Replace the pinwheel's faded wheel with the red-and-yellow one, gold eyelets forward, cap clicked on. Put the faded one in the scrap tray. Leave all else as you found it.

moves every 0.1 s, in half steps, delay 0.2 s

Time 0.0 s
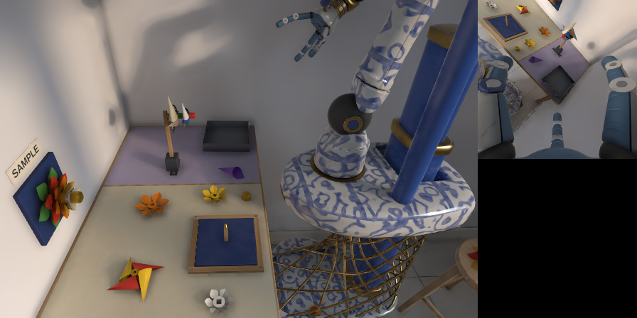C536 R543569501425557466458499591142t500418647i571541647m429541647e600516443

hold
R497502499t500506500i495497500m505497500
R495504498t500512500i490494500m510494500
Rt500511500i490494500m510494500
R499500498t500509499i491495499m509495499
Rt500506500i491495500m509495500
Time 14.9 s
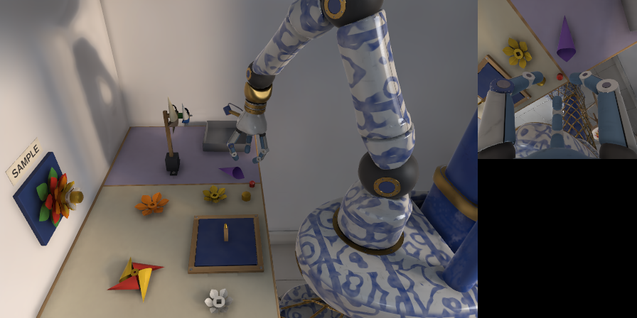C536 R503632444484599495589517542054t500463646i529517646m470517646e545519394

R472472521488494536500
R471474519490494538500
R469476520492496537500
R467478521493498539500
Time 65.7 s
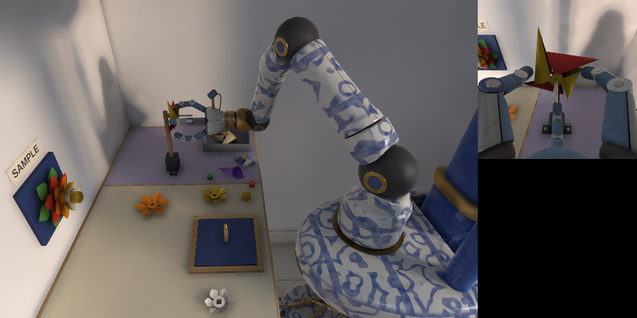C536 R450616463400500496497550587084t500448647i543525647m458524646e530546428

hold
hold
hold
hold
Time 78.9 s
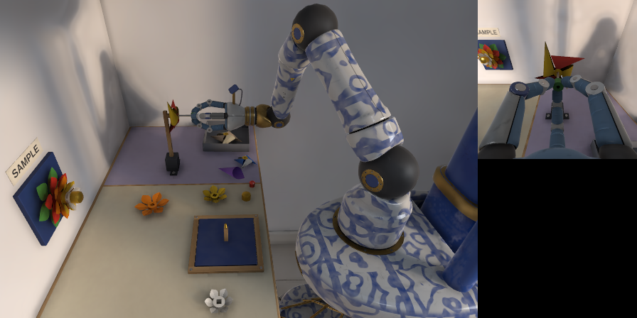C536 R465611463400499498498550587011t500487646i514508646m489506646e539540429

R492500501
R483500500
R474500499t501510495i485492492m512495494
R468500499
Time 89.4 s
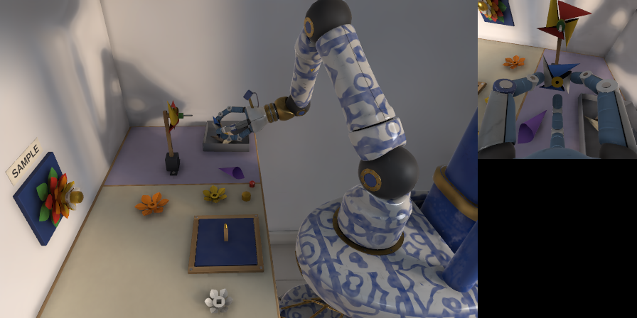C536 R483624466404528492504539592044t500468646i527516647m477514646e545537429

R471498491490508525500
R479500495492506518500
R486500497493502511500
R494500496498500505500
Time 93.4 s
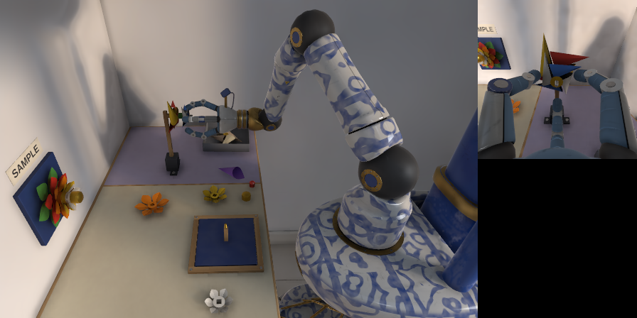C536 R459614463400499496496550587060t500461647i534519647m468519647e539543432

hold
hold
hold
R506500500
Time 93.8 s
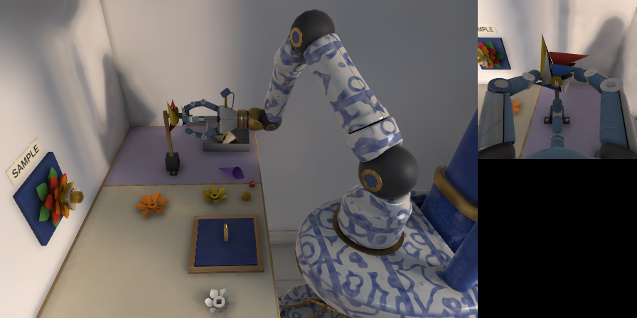C536 R459614463400499496496550587061t500461647i534519647m467519646e539543432

R515500501
R530500500497500499500
R540500500497498497500t500503500i497498500m502499500
R544498499493496492500t500509500i492496500m507496500
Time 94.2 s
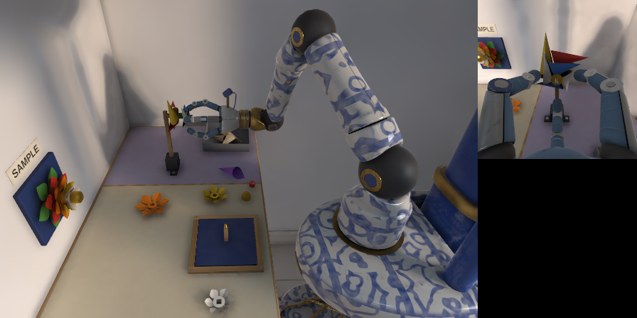C536 R462615463400499497496550587061t500461647i534519647m467519646e539543432

R542498498488496485500t500513500i489494500m510494500
R535498496484494480500t500508500i490495500m510494500
R528498494480492475500t500506500i494497500m504497500
R525500493479492472500t500502499i498499499
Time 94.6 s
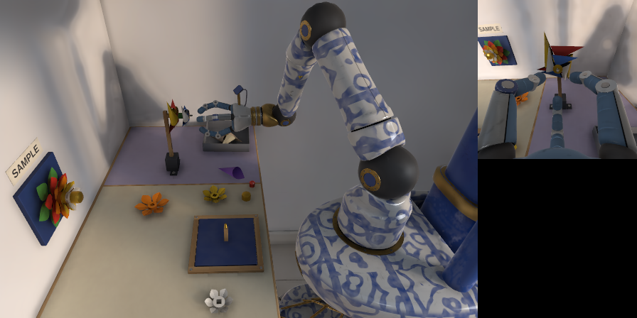C536 R471614463400507494499556583042t500472647i525515647m474515647e544539431

R524500491478490470500t500505499i495497498m504498499
R524502489480490469500t500501500i499499500m502499500
R526502489482492468500
R529502487484492468500
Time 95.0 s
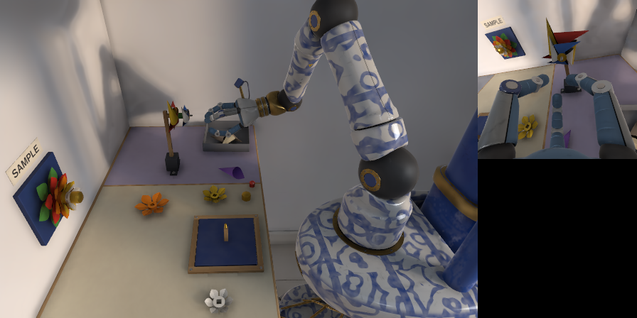C536 R477615461405526485507568573031t500477646i520512646m479512646e547533425

R531504485486492467500
R530506483489492464500
R532508482491494463500
R535512479493494464500
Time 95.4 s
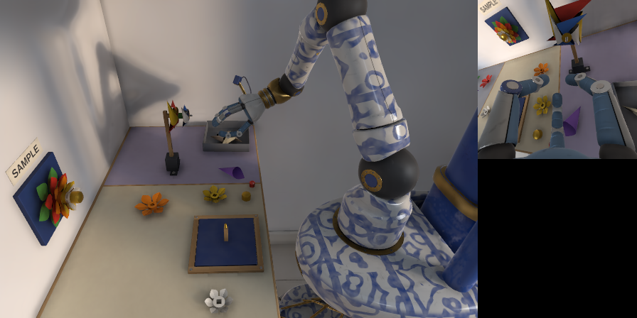C536 R484617457415546476521573565032t500476647i520512647m479512647e548528420

R535514479495496463500
R535516479497500463500
R533518475499502462500
R532520476503504463500
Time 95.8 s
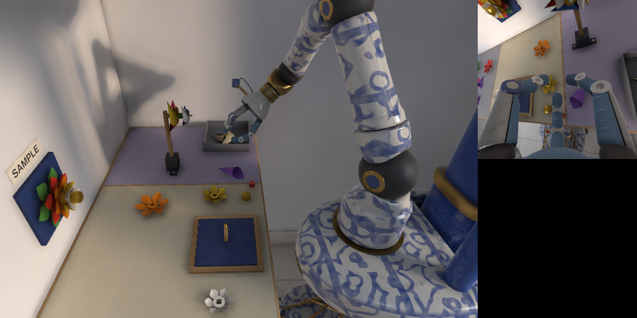C536 R492620453431566471539568563032t500476647i520512647m479512647e549524413

R530524476506508464500
R527526475506510464500
R526528478507512466500
R522530479509514467500
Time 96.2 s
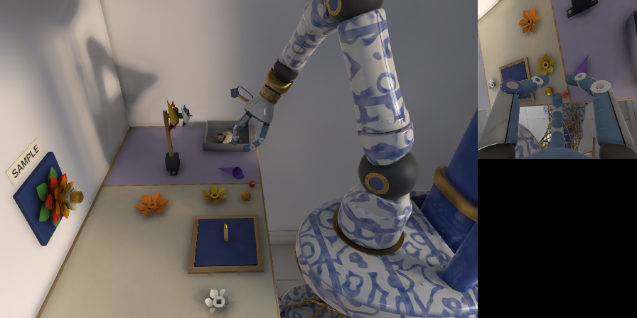C536 R499626448450583476558553562032t500476647i520512647m479512647e549521405

R520532480509516467500
R517534481509518467500
R515536482510520469500
R511540483511520471500
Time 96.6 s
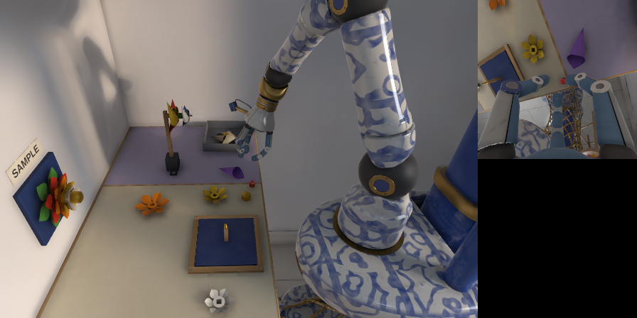C536 R505633443470594486576532556032t500476647i520512647m479512647e548519398

R508542486511522471500
R505538490509520473500
R503532490507518478500
R502524493505514485500
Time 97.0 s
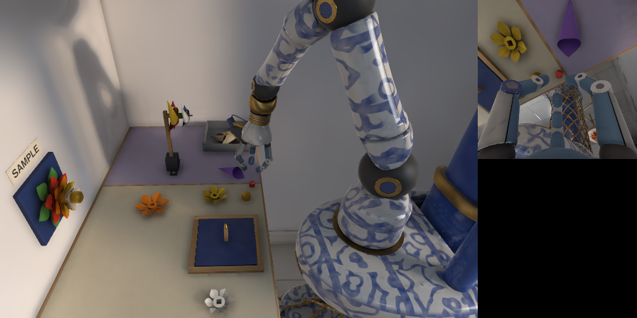C536 R507642440490599496589511545032t500476647i520512647m479512647e541520394

R501516496503508490500
R501508497502504495500
hold
hold
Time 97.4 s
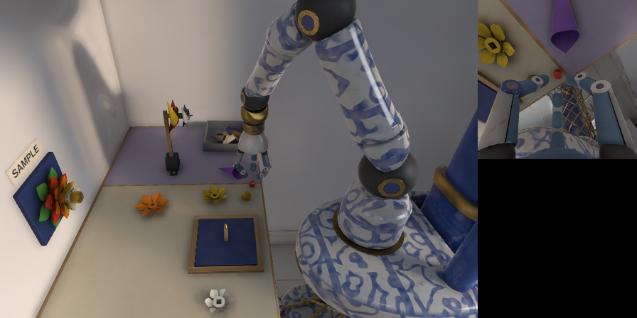C536 R508647439500600500593500537032t500476647i520512647m479512647e533524391

hold
R500504500
R500512500
R502524499
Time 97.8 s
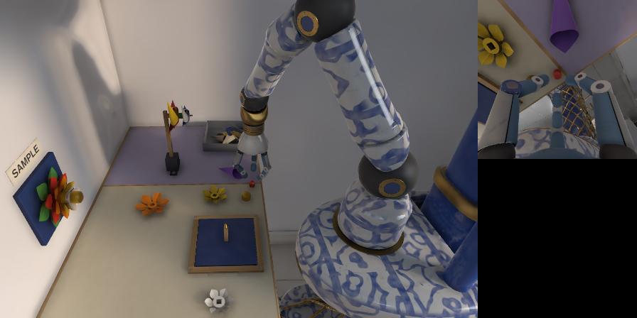C536 R508647439500600500593500536032t500476647i520512647m479512647e533524391

R502532499
R502532499
R502528499
R500518500
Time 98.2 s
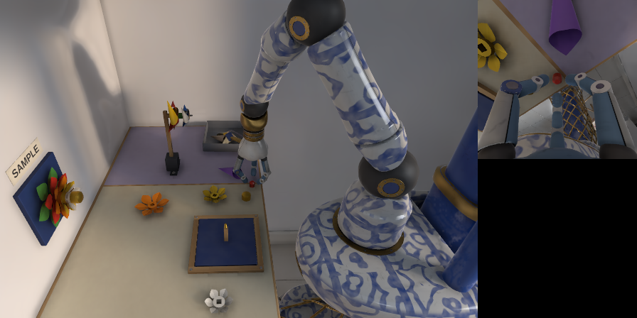C536 R508653439500600500593499536032t500476647i520512647m479512647e530526393

R500508500
R499504498
hold
hold
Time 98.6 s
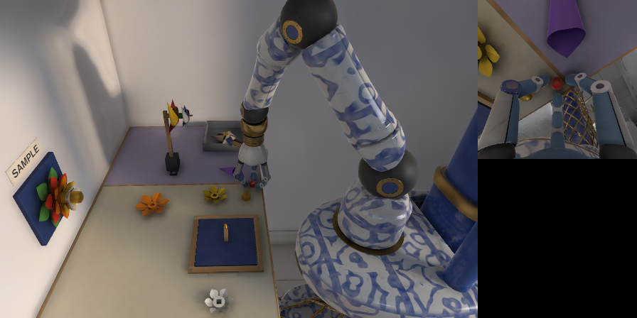C536 R509656439500600500593500536032t500476647i520512647m479512647e528528395

Rt500503500i497498500m502499500
Rt500505500i495497500m504498500
Rt500505500i495497500m504498500
Rt500505500i495497500m504498500
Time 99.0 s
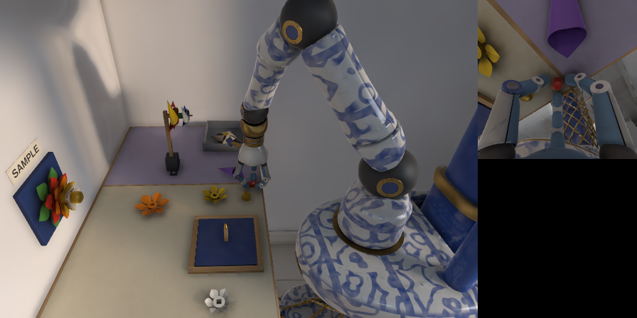C536 R508656439500600500593500536029t500478647i519511647m480512647e528528395

Rt500505500i495497500m504498500
Rt500505500i495497500m504497500
Rt500501500i499499499m504497500
Rm504497500
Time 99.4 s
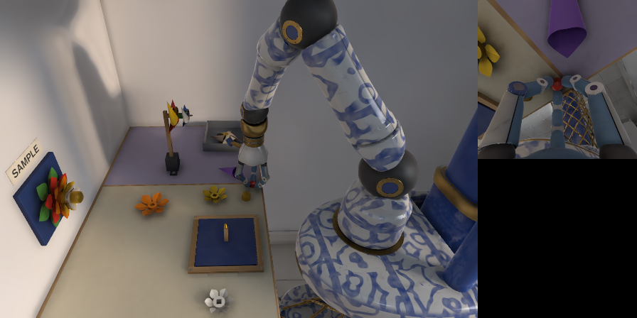C536 R508656439500600500593500536017t500484647i514508647m485509647e528528395

Rt500504499i495497498m503499499
Rt500508496i490494495m506497496
Rt500510496i487493494m509495495
Rt500509496m509495495
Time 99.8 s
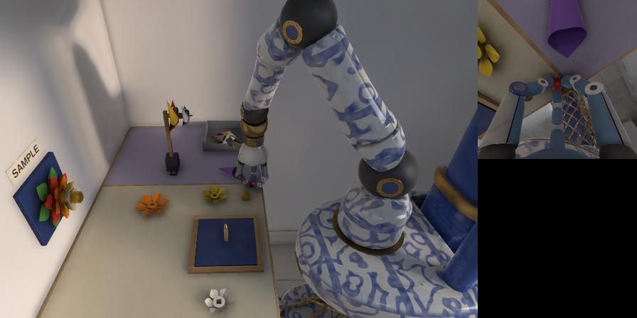C536 R508656439500600500593500536014t500485647i513508647m487508647e528528395

Ri489492494
hold
hold
hold
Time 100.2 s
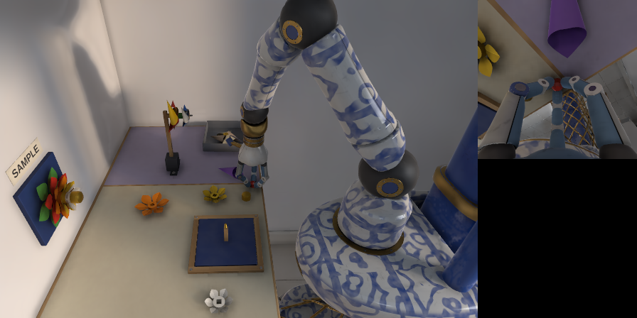C536 R508656439500600500593500536013t500486647i512508647m487507646e528528395

hold
hold
hold
R501494502
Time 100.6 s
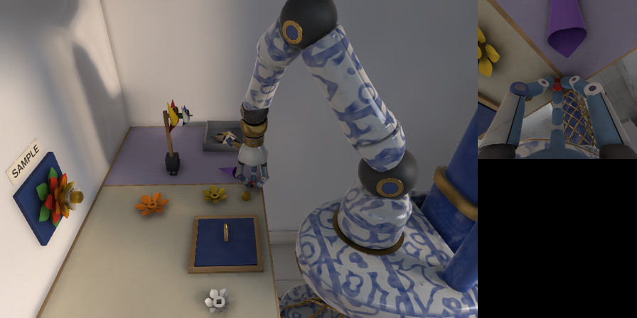C536 R508656439500600500593500536013t500486647i512508647m487507646e528528395

R499484503
R496466506
R495450510499498503500
R491438516498496505500
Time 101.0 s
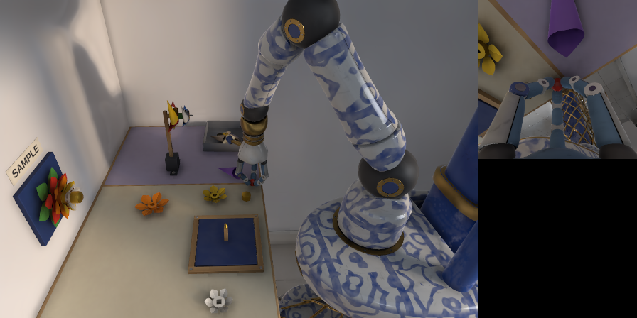C536 R508654439500600500593500537013t500486647i512508647m487507646e529527394

R486434520496492508500
R483444519495486515500t500509496i489491494m511494494
R485456518493482522500t500511495i488490493m512493493
R487468516491480527500t500510495i489491493m510494494
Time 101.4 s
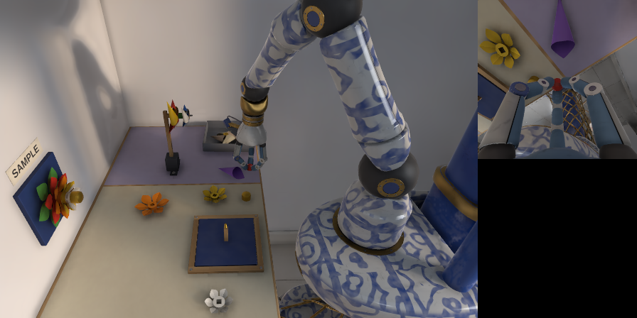C536 R506640443495600498591505541013t500486647i512508647m487507646e536522392

R488478513489478529500t500509496i489492494m509495495
R490484512489478529500i490492494
R490486512490480531500i488492494m510494495
R487486511491482533500i490492494m508495495
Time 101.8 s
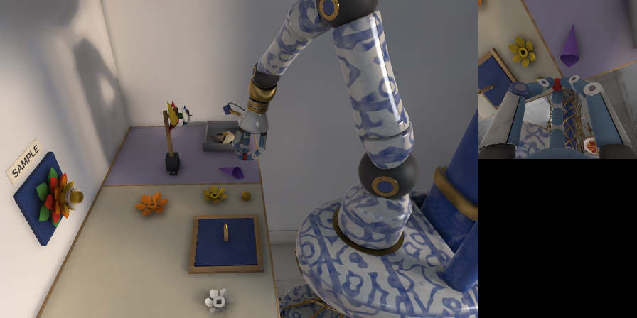C536 R502634446476597489580526554013t500486647i512507647m487507646e543520396

R486486514492484535500i489492494m509495495
R486486514492486535500t500510495i487491493m510494494
R484486514492488535500t500511495i486490492m512493494
R484486514494490536500t500510495i488491493m510494495
